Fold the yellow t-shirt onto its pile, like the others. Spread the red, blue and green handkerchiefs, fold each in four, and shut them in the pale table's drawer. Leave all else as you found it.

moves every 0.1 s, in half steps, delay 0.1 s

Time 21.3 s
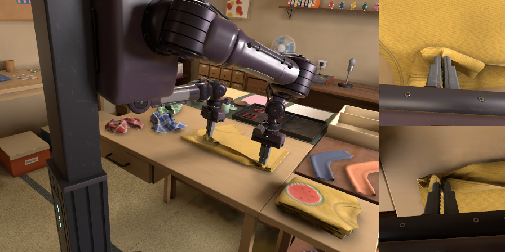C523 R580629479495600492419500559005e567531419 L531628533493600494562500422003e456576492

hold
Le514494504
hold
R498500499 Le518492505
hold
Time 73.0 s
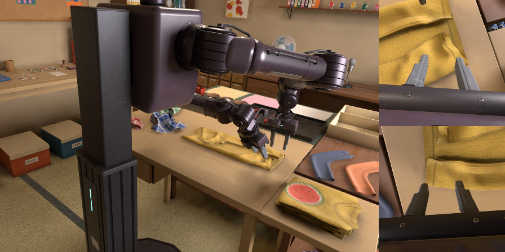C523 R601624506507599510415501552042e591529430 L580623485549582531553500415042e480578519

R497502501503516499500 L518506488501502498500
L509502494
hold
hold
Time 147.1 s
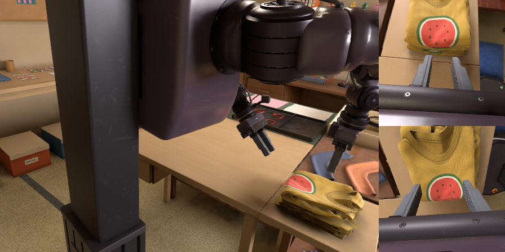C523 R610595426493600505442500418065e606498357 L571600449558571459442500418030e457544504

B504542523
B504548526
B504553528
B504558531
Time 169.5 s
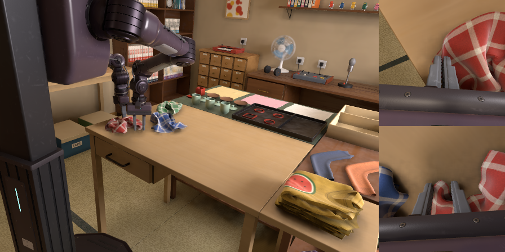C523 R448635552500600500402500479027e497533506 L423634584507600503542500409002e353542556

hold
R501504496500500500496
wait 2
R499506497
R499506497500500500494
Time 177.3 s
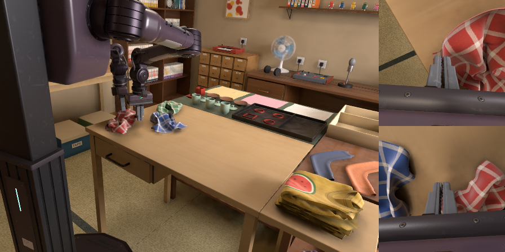C523 R449620550501600500415501447003e502524506 L422620581507600504541501409002e349534559

R509474489502470497500 L496466476506498499500e490466512
R512476489502468497500 L496466469506498499500e491468511
R512478489502468497500 L494466465504498501500e496470509
R514480490502466497500 L495466461504498501500e496466509
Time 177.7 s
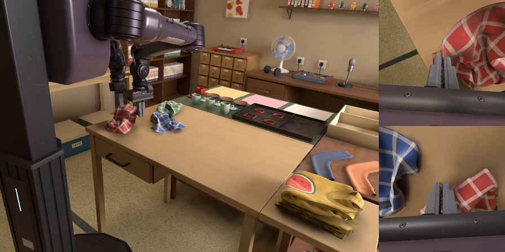C523 R452615548503600503431504428003e505519505 L421613575507599508542504409002e345527562

R515482488503466495500 L495468461506498502500e497470508
R516482487503466495500 L493466460506498502500e500470507
R516482487502466497500 L493466460506500499500e500464507
R516482487502466497500 L492464464506500499500e500460507
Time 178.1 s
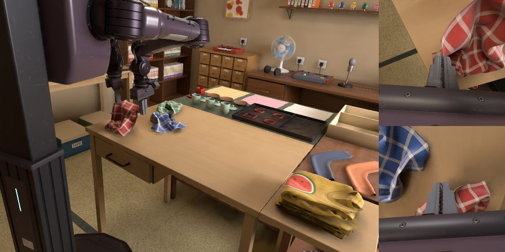C523 R455611546505600506453507412003e508515503 L420605567507599513543509410002e344519563

R516482487502466497500 L491462470504498501500e503460507
R515480488502466497500 L491462477504498501500e506454506
R515476488502466497500 L492460483504500501500e504452505
R512474489502466497500 L493458486504502501500e502454504
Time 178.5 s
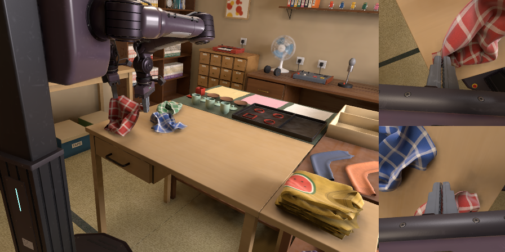C523 R459606543505599509478510403003e512510500 L418597562507598517544512411002e344509565

R509472489503466495500 L493458486503502499500
R508470488503468495500 L490458486503502499500e497448498
R507466490502470497500e510472488 L490458489503502499500e505438496
R504458491503472495500e508466491 L495458490503502499500e502446494
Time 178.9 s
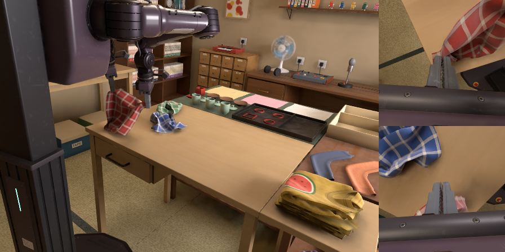C523 R461600542506599512503512401003e515505497 L416588559508598519543514411002e344498564

R503450492504472493500e503454492 L495460490503502499500e500452493
R500442493504474493500e500442493 L494462491e499450490
R500434493504476493500e497432491 L494462494503502499500e498452489
R499430490504478493500e494430487 L496464495e499456487
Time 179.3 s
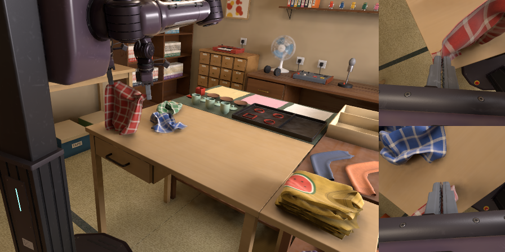C523 R461587540508598517524515404003e515492495 L415579558509597521541516410002e343487562

R498430492504480493500e495440482 L494466494502502501500e497466491
R498434492504480493500e493440481 L496468495502502501500e496468488
R499442494503482495500e493446478 L497472498e497464486
R499466494 L498482499e498476492
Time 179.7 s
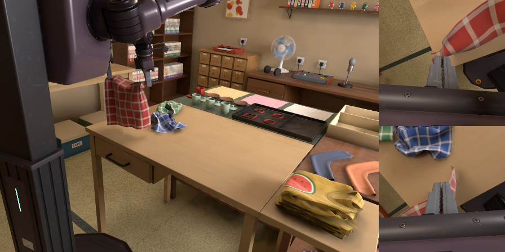C523 R461573539509597522539517409003e514478490 L414573557509597522540517410002e342478559

hold
R500498500500500500500
R500500500
hold
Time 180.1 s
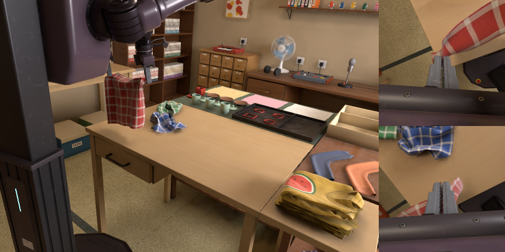C523 R461572539509597522539517410003e514477489 L415572558509597522540517410002e343477559

L498498496501502498500
R498498496
R496498495
hold
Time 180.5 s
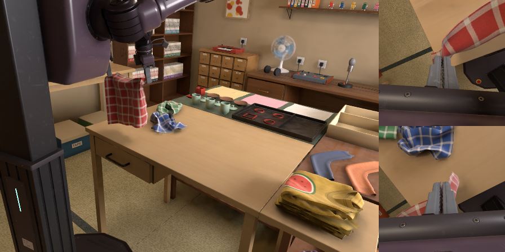C523 R461571538509597522539517410003e514477489 L414572557509597522540517410002e342478559

hold
hold
hold
hold
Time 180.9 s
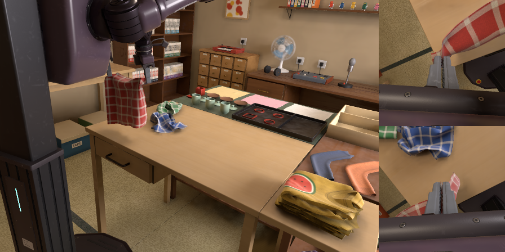C523 R461572538509597522539517410003e514477489 L415572557509597522540517410002e342478559

hold
hold
hold
hold
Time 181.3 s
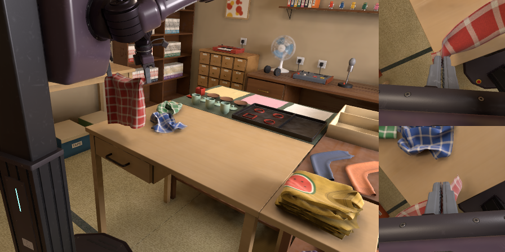C523 R461572538509597522539517410003e514477489 L415572557509597522540517410002e342478559

hold
hold
hold
hold
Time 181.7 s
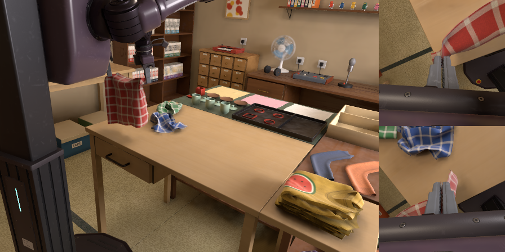C523 R461572538509597522539517410003e514477489 L415572557509597522540517410002e342478559

B498495497
B495487493
B491479488
B488470482
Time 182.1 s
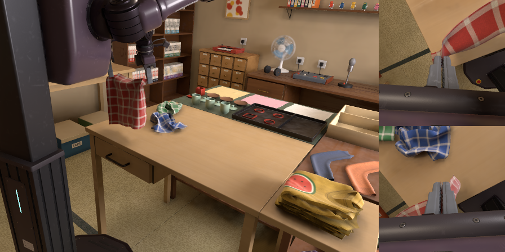C523 R465572534510597522538516409003e518477483 L420572554510597521538516409002e348477556

B484462477
B481455473
B479450470
B477446468
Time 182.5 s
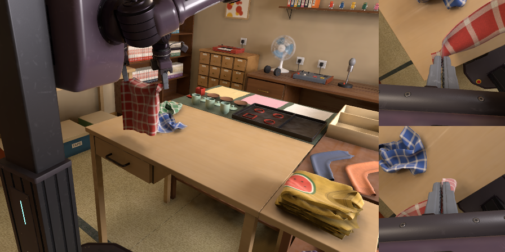C523 R487571513511597521530517406003e535477458 L443572536512597521530517406002e371477545

B475443466
B474440464
B473439463
B473439463
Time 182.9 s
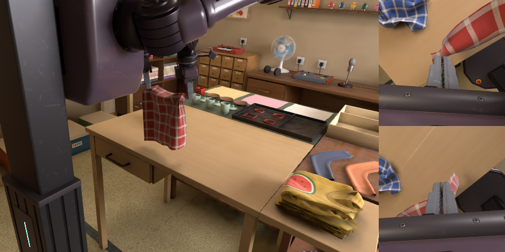C523 R513572482514597520520517403003e554477422 L472572510514597519520517403002e401477526

B474441464
B476444466
L497500501 B478449469
B480454472
